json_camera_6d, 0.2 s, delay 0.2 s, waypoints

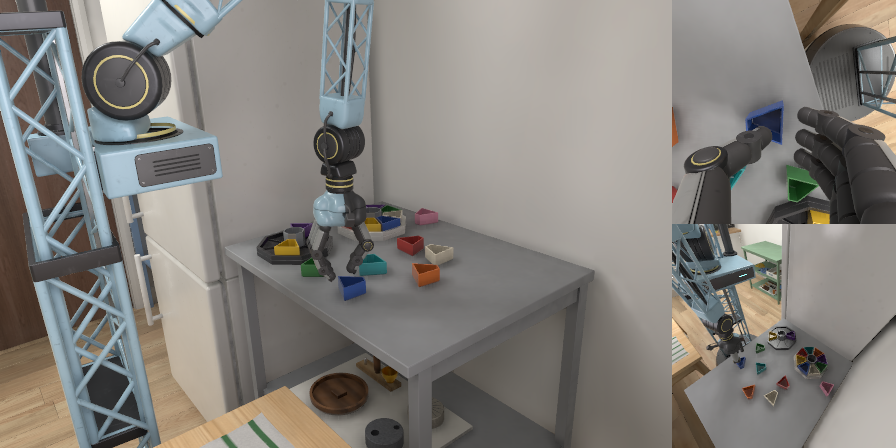R 9 92 1222, 1 94 33, -98 6 -16, 29, tips 0 -27 176, 30 25 178, 0 25 178, -30 25 178. Camera 579, -6 -94 -34
{"arm": {"position": [0.009, 0.092, 1.222], "rotation": [0.174, 0.325, -0.930, -0.985, 0.063, -0.162], "gripper": 0.029, "thumb": [0.000, -0.027, 0.176], "index": [0.030, 0.025, 0.178], "middle": [0.000, 0.025, 0.178], "ring": [-0.030, 0.025, 0.178]}}

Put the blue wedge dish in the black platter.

{"arm": {"position": [0.011, 0.113, 1.231], "rotation": [0.177, 0.324, -0.930, -0.984, 0.064, -0.165], "gripper": 0.020, "thumb": [0.000, -0.023, 0.176], "index": [0.030, 0.020, 0.178], "middle": [0.000, 0.020, 0.178], "ring": [-0.030, 0.021, 0.178]}}
